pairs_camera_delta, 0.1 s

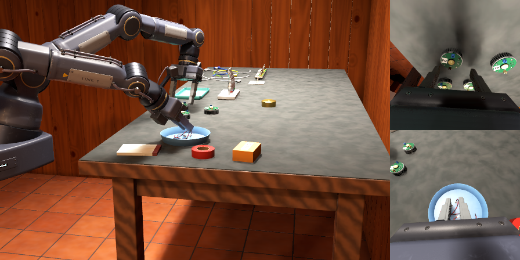R -25 -12 1352, 56 51 65, 67 19 -72, 17. L -48 -106 1697, -17 98 -6, 87 12 -48, 70. Camera 384, -1 -96 -26

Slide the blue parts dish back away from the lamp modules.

R: position x=-18 y=-18 z=-22 rotation rx=-0.7 ry=-0.2 rz=+0.8 grip=+40 | L: position x=+2 y=-7 z=-48 rotation rx=+2.1 ry=+6.8 rz=+0.5
